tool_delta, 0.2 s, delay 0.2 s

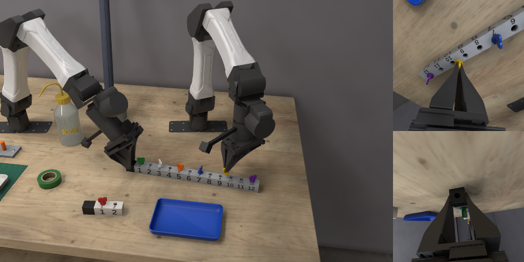R -186 690 832, 60 79 -14, 22 1 97, 25. L 91 653 773, 0 100 -1, -54 1 84, 2. Camera 710, 1 57 82, 100 -1 0

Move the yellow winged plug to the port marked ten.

R500500500500500500490 L489491505500500500498
